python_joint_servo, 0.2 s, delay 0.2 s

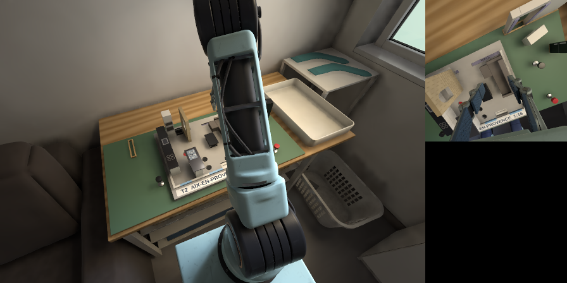R joints 4 42 -19 82 14 60 -20, 578 -164 191, -1 0 -100, -11 -99 0, 60. Torso joints 379. Base. Camera -9 108 729, 58 -22 -78, -36 -93 0
arm.servo_j([0.075, 0.726, -0.331, 1.423, 0.248, 1.040, -0.345])
arm.gripper.move(0.060)
torso.move(0.379)
base.move(0.000, 0.000, 0.000)

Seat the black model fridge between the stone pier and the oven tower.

arm.servo_j([0.192, 0.776, -0.335, 1.364, 0.269, 1.046, -0.402])
